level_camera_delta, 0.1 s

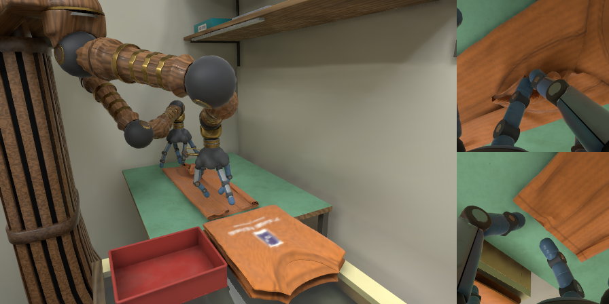R -68 450 1015, 0 100 -1, 89 0 46, 36, tips 0 -28 179, 146 0 157, 0 28 179, -146 0 157. L -270 469 1484, 0 100 0, -66 0 75, 0, tips 0 7 182, 116 0 177, 0 -11 183, -124 0 174. Base. Camera 1377, -1 28 96, 100 3 0

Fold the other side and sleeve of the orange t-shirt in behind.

R500500500t500500500i500500500m500500500r500500500 L500505492500498500500t500478487i500500500m500531481r495500496 B500500500
